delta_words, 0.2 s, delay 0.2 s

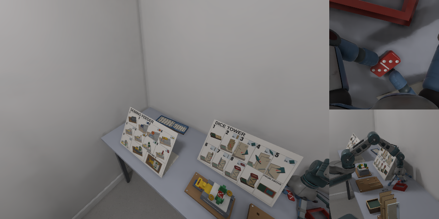R 684 783 273, 0 100 0, -91 0 42, 30, tips 0 -25 127, 127 0 135, 0 25 127, -128 0 134. Base. Camera 772, 0 58 81, 100 0 0

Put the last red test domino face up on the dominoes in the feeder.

R left 1 down 6 near 1 tipaway 0 close 13t500507500i497500503m500493500r504500504 B500500500
